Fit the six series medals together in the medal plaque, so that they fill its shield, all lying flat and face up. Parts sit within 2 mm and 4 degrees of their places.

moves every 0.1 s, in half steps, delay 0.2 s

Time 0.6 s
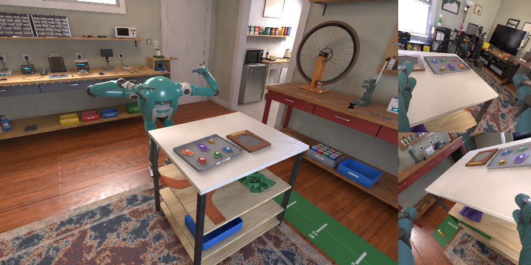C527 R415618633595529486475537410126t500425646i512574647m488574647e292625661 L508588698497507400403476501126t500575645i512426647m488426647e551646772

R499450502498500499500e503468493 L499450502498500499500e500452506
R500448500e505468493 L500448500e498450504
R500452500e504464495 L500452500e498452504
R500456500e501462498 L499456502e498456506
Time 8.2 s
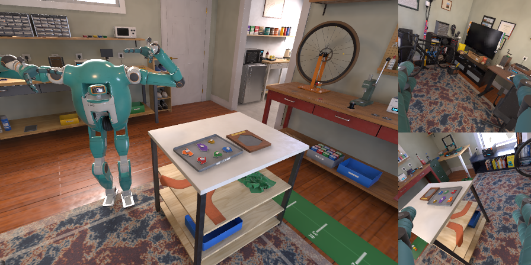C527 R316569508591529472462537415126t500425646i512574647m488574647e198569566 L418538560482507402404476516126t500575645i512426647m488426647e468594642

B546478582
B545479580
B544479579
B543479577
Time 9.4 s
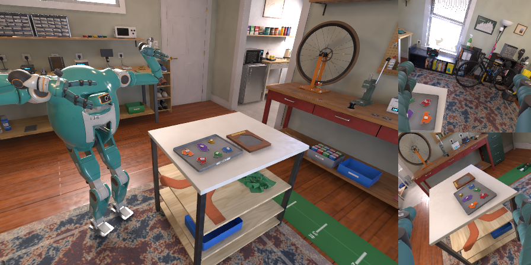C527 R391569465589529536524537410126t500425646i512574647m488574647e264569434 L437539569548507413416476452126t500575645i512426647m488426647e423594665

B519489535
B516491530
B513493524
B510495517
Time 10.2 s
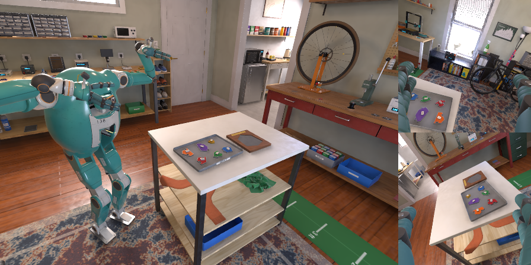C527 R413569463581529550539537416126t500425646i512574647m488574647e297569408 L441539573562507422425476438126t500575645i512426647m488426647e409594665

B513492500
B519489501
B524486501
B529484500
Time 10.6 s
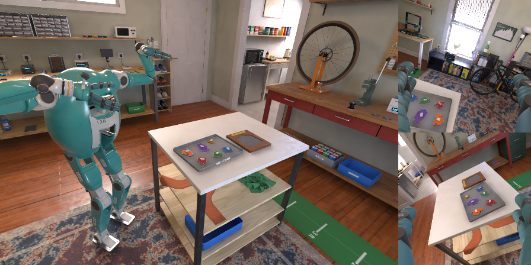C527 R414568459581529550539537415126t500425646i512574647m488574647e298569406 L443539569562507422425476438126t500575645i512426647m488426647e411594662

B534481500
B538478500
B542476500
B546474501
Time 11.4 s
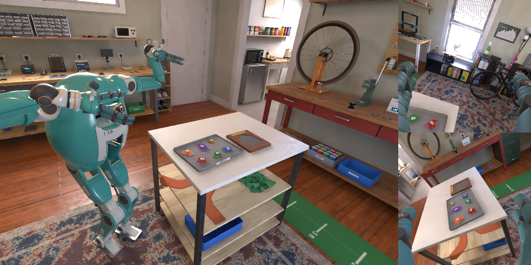C527 R437568426581529550539537416126t500425646i512574647m488574647e319569374 L465539537562507422425476438126t500575645i512426647m488426647e431594631

B559466501
B560465500
B561465500
B562464501
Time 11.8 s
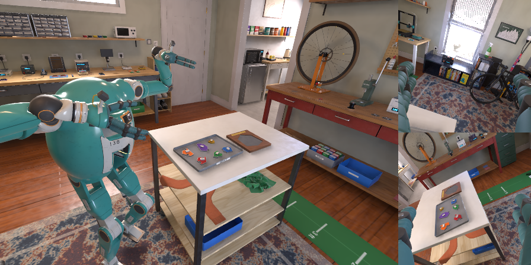C527 R454569402581529550539537416126t500425646i512574647m488574647e336569350 L482539512562507422425476438126t500575645i512426647m488426647e448594607

B562464501
B562465501
B561465500
B559466500
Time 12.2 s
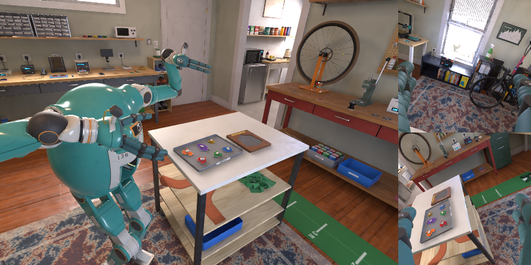C527 R472569375581529551539537416126t500425646i512574647m488574647e354569323 L500539485563507422425476438126t500575645i512426647m488426647e465594580

B557467501
B555468501
B552470500
B548472500
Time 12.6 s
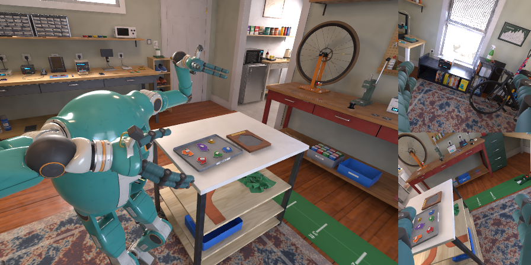C527 R489569350581529551539537416126t500425646i512574647m488574647e371569298 L516539461563507422425476438126t500575645i512426647m488426647e482594555

B545474501
B542476501
B538478500
B533481500
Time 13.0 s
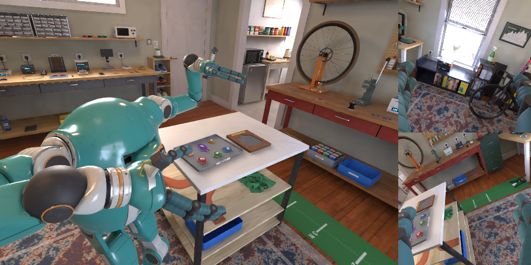C527 R503569330581529551540537416126t500425646i512574647m488574647e386569277 L530539441563507423426476438126t500575645i512426647m488426647e496594535

B528484500
B523486500
B518489500
B513493500
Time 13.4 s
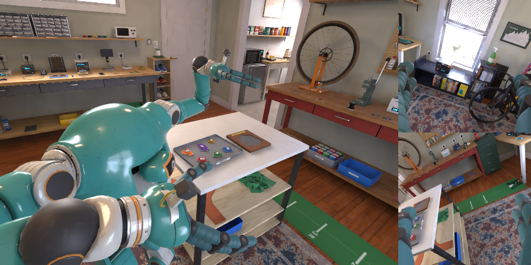C527 R513569316581529551540537416126t500425646i512574647m488574647e397569260 L540539426563507423426476438126t500575645i512426647m488426647e507594518

B507496500
B503498501
B502499504
B504497508
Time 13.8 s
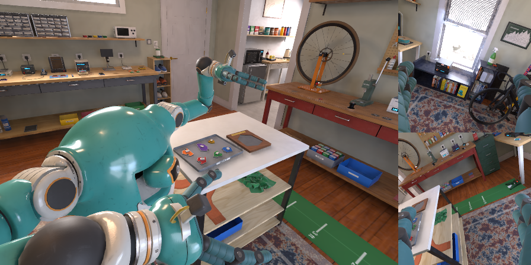C527 R515569312581529551540537416126t500425646i512574647m488574647e399569257 L543539422563507423426476438126t500575645i512426647m488426647e510594514

B507495514
B511493520
B514491525
B517489529
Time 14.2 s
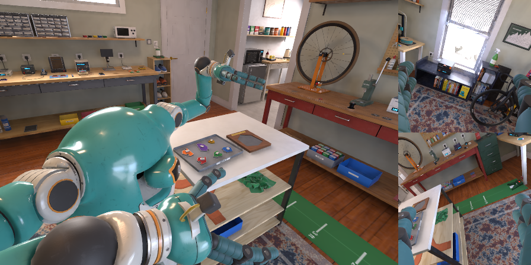C527 R518569312579529553542537417126t500425646i512574647m488574647e404569254 L542539424565507425428476435126t500575645i512426647m488426647e508594514

B519487534
B522485539
B524484544
B526483548
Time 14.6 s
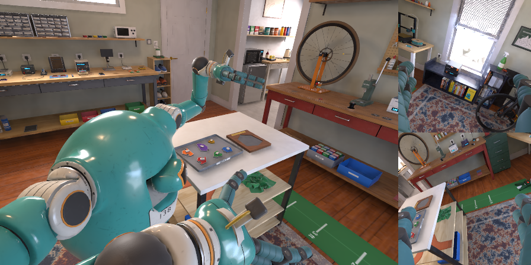C527 R531569312574529561550537422126t500425646i512574647m488574647e420569244 L544539425572507431434476429126t500575645i512426647m488426647e501594512

B529482553
B532480557
B534479561
B536478564
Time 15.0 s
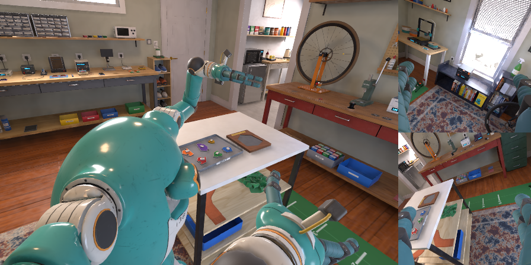C527 R549568315564529571562537430126t500425646i512574647m488574647e450569231 L545539429582507443446476419126t500575645i512426647m488426647e490594508

B538477568
B539476571
B541475573
B542474575
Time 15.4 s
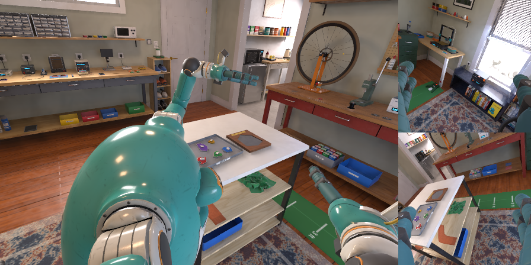C527 R574569322548529583574537444126t500425646i512574647m488574647e492569220 L546539433592507461464476410126t500575645i512426647m488426647e477594500

B543474578
B545473580
B546473581
B547472583
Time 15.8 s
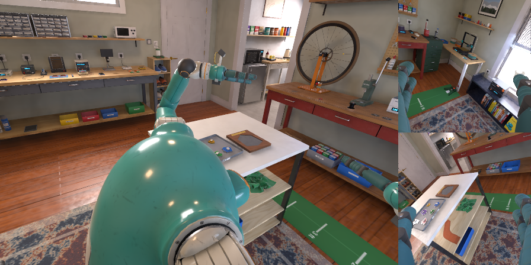C527 R599569337527529592585537463126t500425646i512574647m488574647e543569219 L546538438598507484486476404126t500575645i512426647m488426647e463594487

B547472583
B547472584
B547472584
B547472584
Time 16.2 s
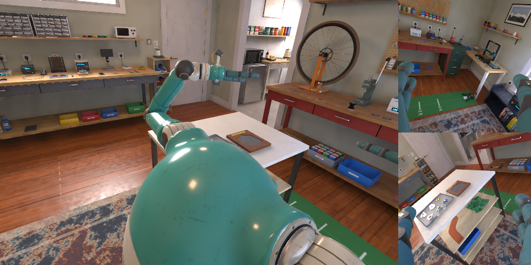C527 R622569359502529596592537486126t500425646i512574647m488574647e598569231 L546539444599507509511476403126t500575645i512426647m488426647e452594470

B547472584
B546472583
B546472582
B545473580
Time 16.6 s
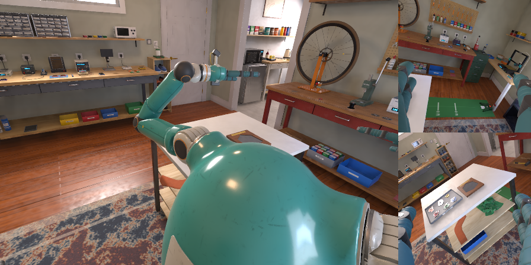C527 R640569391475529592592537514126t500425646i512574647m488574647e660569265 L543539450592507538538476411126t500575645i512426647m488426647e445594445

B544474578
B543474576
B542475575
B539476572
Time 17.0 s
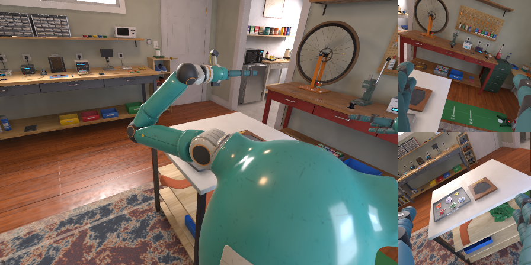C527 R648569421453529583586537536126t500425646i512574647m488574647e697569303 L539539454580507559559476423126t500575645i512426647m488426647e446594426

B538476569
B536477565
B535479562
B532480558
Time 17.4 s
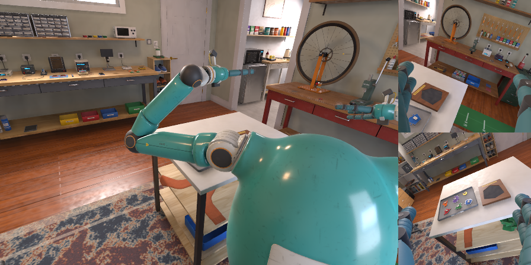C527 R648569444438529573578537551126t500425646i512574647m488574647e717569333 L535539456568507573572476435126t500575645i512426647m488426647e448594413

B530481554
B527482550
B525484545
B522486541
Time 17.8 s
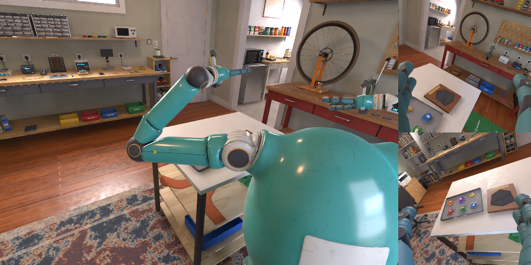C527 R645569466426529561567537564126t500425646i512574647m488574647e732569370 L531539458554507584583476449126t500575645i512426647m488426647e454594400

B520487536
B517488531
B514490526
B511492521
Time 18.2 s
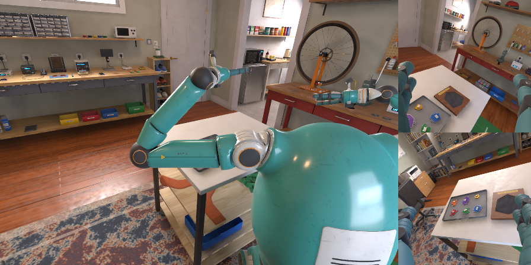C527 R640569481419529551559537572126t500425646i512574647m488574647e739569397 L528539459543507590588476459126t500575645i512426647m488426647e459594391

B509494516
B506496511
hold
hold
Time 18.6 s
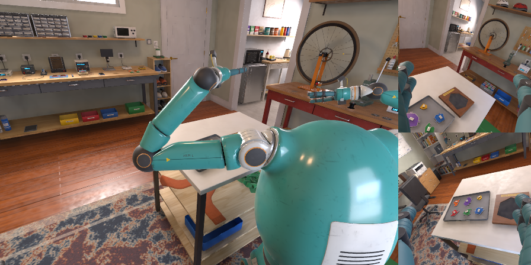C527 R638569488416529546555537575126t500425646i512574647m488574647e741569412 L527539459538507592591476465126t500575645i512426647m488426647e462594387

hold
hold
hold
hold
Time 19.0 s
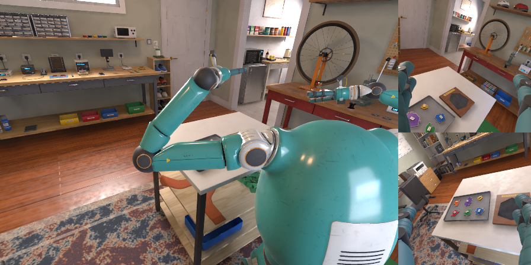C527 R637568488416529546554537575126t500425646i512574647m488574647e741569414 L527539458537507592591476465126t500575645i512426647m488426647e463594386

hold
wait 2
B500500504
B500500511
B500500518
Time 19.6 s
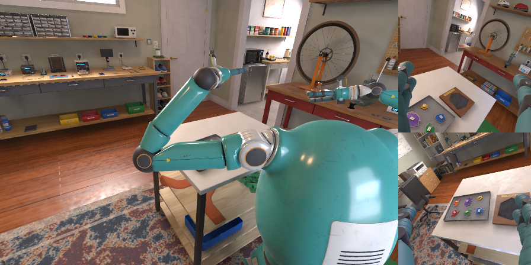C527 R637569488416529546554537575126t500425646i512574647m488574647e742569414 L527539459537507592591476465126t500575645i512426647m488426647e463594386

B499501524
B499501531
B499501538
B499501544
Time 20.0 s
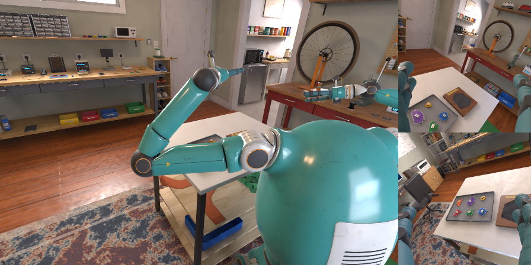C527 R632569490414529542551537578126t500425646i512574647m488574647e740569421 L524539455533507594592476470126t500575645i512426647m488426647e463594379

B499501549
B499501555
B498501560
B498501564
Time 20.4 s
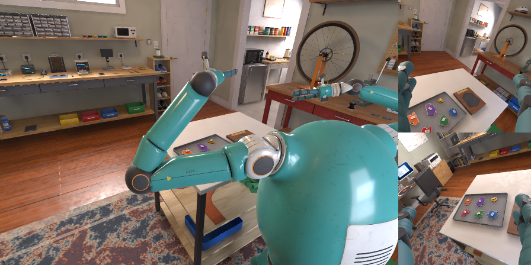C527 R618569492409529530540537584126t500425646i512574647m488574647e734569438 L515539443520507598595476482126t500575645i512426647m488426647e465594360

B498501568
B499501573
B499501575
B498502578
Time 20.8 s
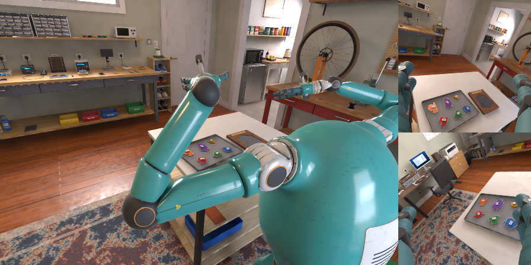C527 R596569492405529512522537590126t500425646i512574647m488574647e721569462 L505539423500507600597476501126t500575645i512426647m488426647e472594332

B498502580
B498501581
B498501582
B498502582
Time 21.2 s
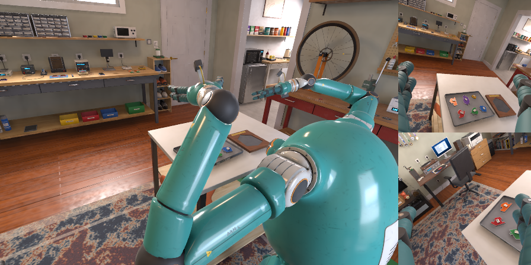C527 R571569486405529489500537593126t500425646i512574647m488574647e699569487 L498539398477507597594476524126t500575645i512426647m488426647e488594302

B498502582
B498501581
B498501580
B498502578
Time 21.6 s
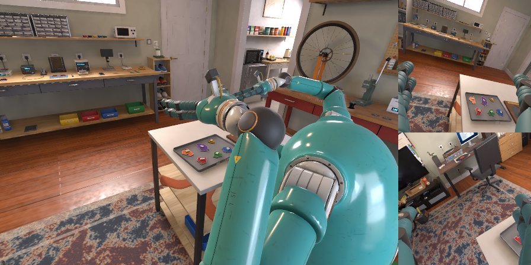C527 R546569474411529465477537590126t500425646i512574647m488574647e670569506 L498539370453507588585476547126t500575645i512426647m488426647e513594274

B498502574
B498501572
B499501568
B499501564
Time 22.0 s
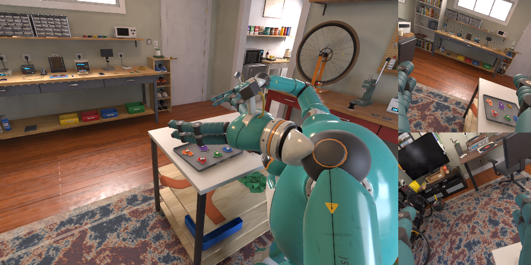C527 R526569456422529445456537582126t500425646i512574647m488574647e639569518 L505539344433507574571476566126t500575645i512426647m488426647e542594255

B499501558
B498501554
B499501549
B499501543
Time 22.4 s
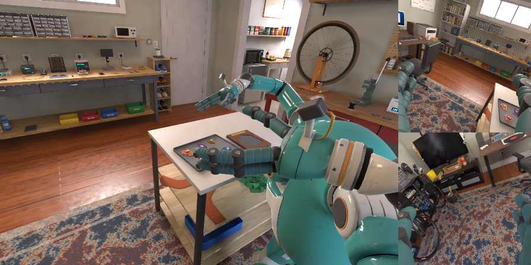C527 R513569439434529430441537571126t500425646i512574647m488574647e611569521 L515539325420507559556476579126t500575645i512426647m488426647e569594245

B499501536
B499501530
B500500523
B500500517
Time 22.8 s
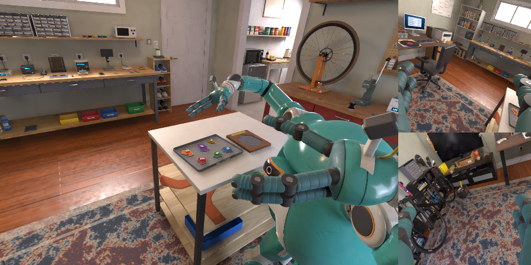C527 R507569426444529422431537563126t500425646i512574647m488574647e593569521 L523539313412507548545476586126t500575645i512426647m488426647e588594241

B500500510
hold
hold
hold
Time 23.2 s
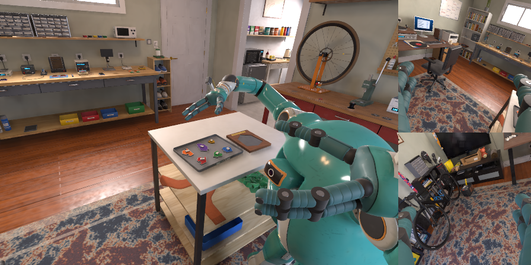C527 R505569420449529419428537559126t500425646i512574647m488574647e585569520 L527539309410507543540476588126t500575645i512426647m488426647e596594240

hold
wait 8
R499502502
R496504509503502499500
R488510523507504499500e499516502
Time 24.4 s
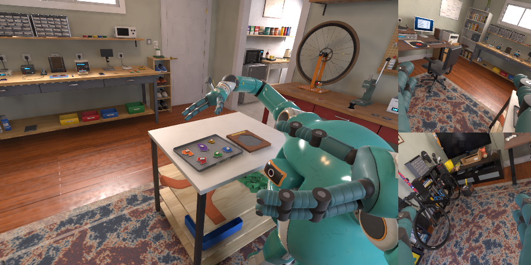C527 R505569420449529419428537559126t500425646i512574647m488574647e585569520 L527539308410507543540476588126t500575645i512426647m488426647e596594240

R479518539510508498500e496538505
R472526558513514495500e498548506
R466536581516522492500e505550504
R463542606517530490500e512558503
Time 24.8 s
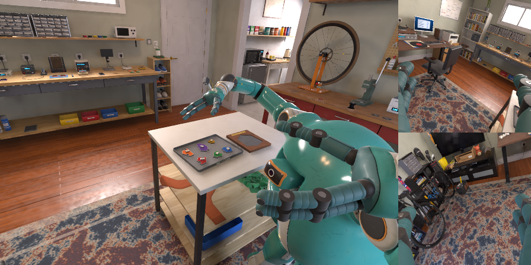C527 R500573429445536425433534566126t500425646i512574647m488574647e585577521 L527539308410507543540476588126t500575645i512426647m488426647e596594240

R461552631517538485500e516568502
R467564657516546478500e520570498
R481578681514554471500e528572496
R502582698511562468500e534566492
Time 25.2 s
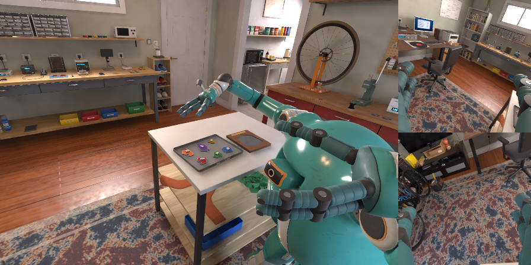C527 R493583453433549444453531583126t500425646i512574647m488574647e587587521 L527539308410507543540476588126t500575645i512426647m488426647e596594240

R529596701507568462500e541568489
R559594698503570460500e545562486
R583600682500568459500e547556485
R598596655497564460500e546548484
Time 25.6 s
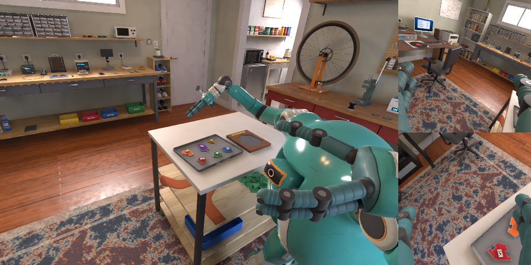C527 R495601497430569480504531595126t500425646i512574647m488574647e594603519 L528538309410507543540476588126t500575645i512426647m488426647e596594240

R602580625498558464500e541536485
R595566594496548468500e534528486
R575548564497534477500e524520488
R547530537498522484500e516512494
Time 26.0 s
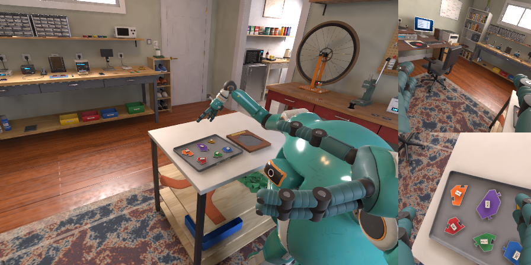C527 R517621529450586506553525581126t500425646i512574647m488574647e604615515 L528538309410507543540476588126t500575645i512426647m488426647e596594240

R522512516
hold
hold
R498500499
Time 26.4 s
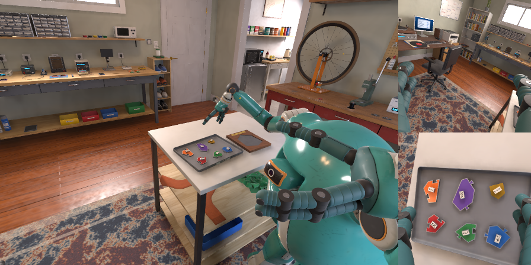C527 R526627537459591511566521572126t500425646i512574647m488574647e608618514 L527539308410507543540476588126t500575645i512426647m488426647e596594240

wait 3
R498500499
hold
R498500499
hold
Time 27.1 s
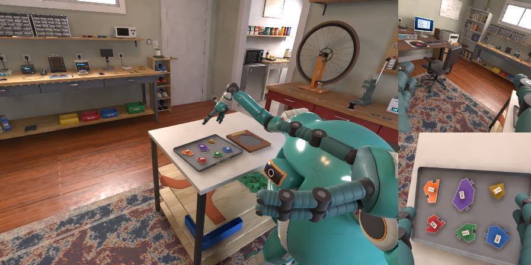C527 R526627536459591511566521572126t500425646i512574647m488574647e608618514 L527539308410507543540476588126t500575645i512426647m488426647e596594240

hold
Rt500506500i500494500m500494500
R503502499498502499500t500512500i500488500m500488500e509490504
R505506498499502497500t500511500i500489500m500489500e517486505
R510510498499502497500t500509499i500490499m500490499e516486504
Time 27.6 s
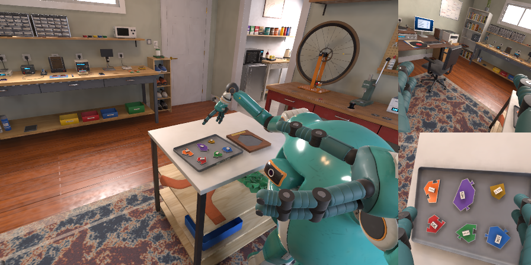C527 R525627536459591511566521572124t500429646i512570647m488570647e608618514 L527539308410507543540476588126t500575645i512426647m488426647e596594240

R510512498497502497500t500507500i500489500m500489500e518488503
R512514496496504494500t500506500i500489500m500489500e518488503
R515518495496506494500t500506500i500488500m500488500e520484504
R517520496496504494500t500507499i500489497m500489497e521486502
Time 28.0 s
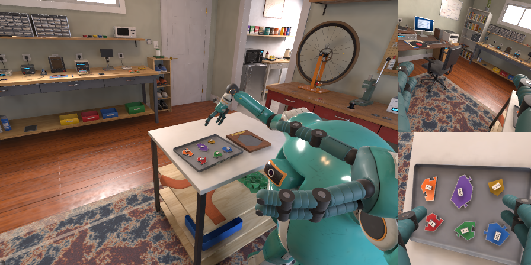C527 R528629536462592510568521571097t500441646i512555647m488555647e612615515 L527539308410507543540476588126t500575645i512426647m488426647e596594240

R519522495497504492500t500507500i500489493m500489493e521486502
R521524496495506491500t500508500i500487487m500487487e523480503
R522528494495508491500t500509498i500488487m500488487e517488501
R522526494495508491500t500509494i500489491m500489491
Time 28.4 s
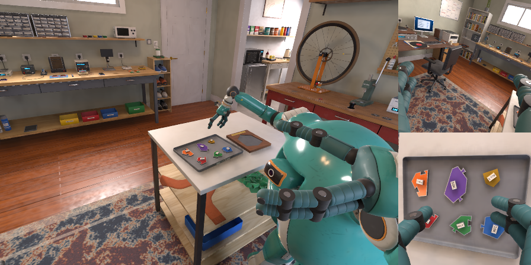C527 R532635535468595508572518567070t500450646i512538640m488538640e618610516 L527539308410507543540476588126t500575645i512426647m488426647e596594240

R522528494496506490500t500509491i500490496m500490496
R521524496496506490500t500511487i500491499m500491499
R522526494496506490500t500511489i500494499m500494499
R522528494495506491500t500509493
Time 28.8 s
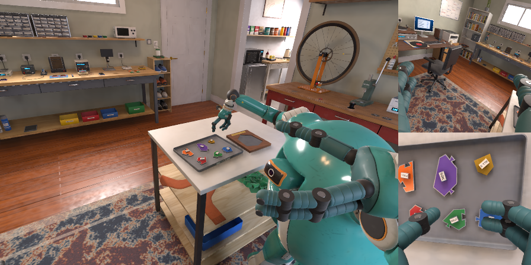C527 R537640533475597507576516563048t500461638i512526631m488526631e620610515 L527539308410507543540476588126t500575645i512426647m488426647e596594240

R521526496497508492500t500506498e515490500
R521526496498508490500t500505500i500499500m500499500e518480503
R522526494496506490500t500505500e512484503
R522526494496506490500t500505499
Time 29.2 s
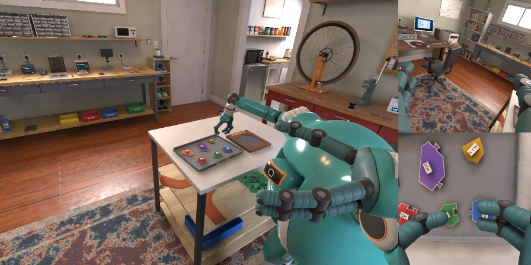C527 R542646532482598505581512558032t500472629i512522630m488522630e622610515 L527539309410507543540476588126t500575645i512426647m488426647e596594240

R521524496497506492500t500506498i500498499m500498499
R522526494497506492500t500501500i500499500m500499500
R522526494496508490500t500502499i500497499m500497499
R520526493496508490500t500499501i500501501m500501501
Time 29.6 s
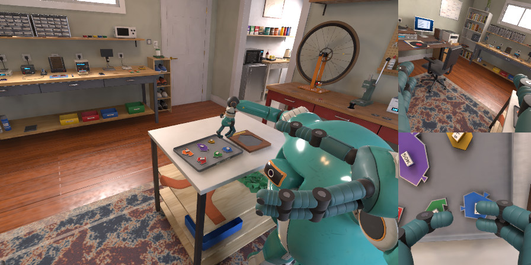C527 R547652531489599503584508554025t500479628i512520630m488520630e625608515 L527539308410507543540476588126t500575645i512426647m488426647e596594240

R519526495498506490500
R517524496499506493500
R514522497498504495500
R512520498500502496500
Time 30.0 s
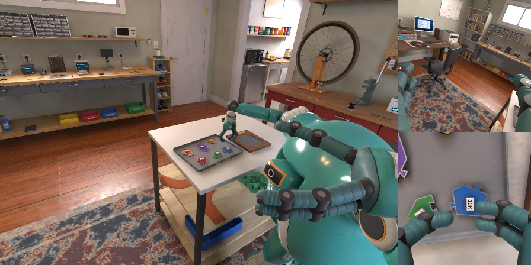C527 R552658530497600501587502548026t500478629i512521631m488521631e626609514 L527539309410507543540476588126t500575645i512426647m488426647e596594240

R507520499500502496500
R505518498499502497500
R504516500
R503512499
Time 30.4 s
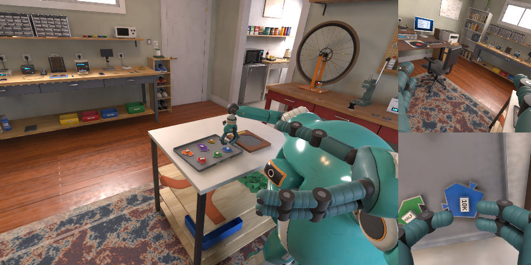C527 R554662529500600500588500547026t500478629i512521631m488521631e626610513 L527539308410507543540476588126t500575645i512426647m488426647e596594240

R501508498
R500506500
hold
hold
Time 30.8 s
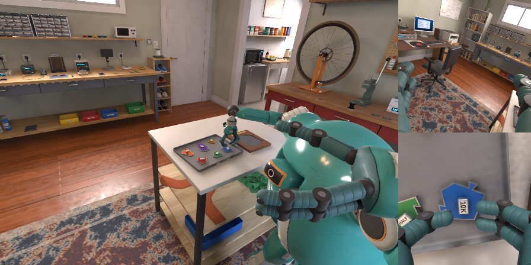C527 R554664529500600500588500547026t500478629i512521631m488521631e627611513 L527539308410507543540476588126t500575645i512426647m488426647e596594240

hold
R498508499501500498500
R498516499
R498520499
R499520497
